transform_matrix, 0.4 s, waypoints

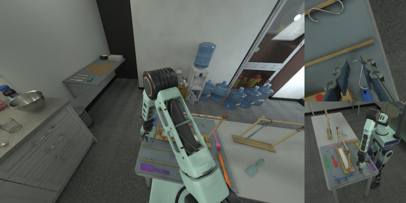R 381 242 811, -1 -2 -100, 9 100 -2, 27. Base. Camera 2 149 1599, 73 13 -67, 17 -98 0
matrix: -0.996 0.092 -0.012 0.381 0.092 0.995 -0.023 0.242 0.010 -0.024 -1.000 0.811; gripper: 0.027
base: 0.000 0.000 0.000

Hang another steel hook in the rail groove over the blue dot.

matrix: -0.982 -0.173 -0.074 0.378 -0.143 0.941 -0.308 0.179 0.123 -0.292 -0.949 0.877; gripper: 0.025
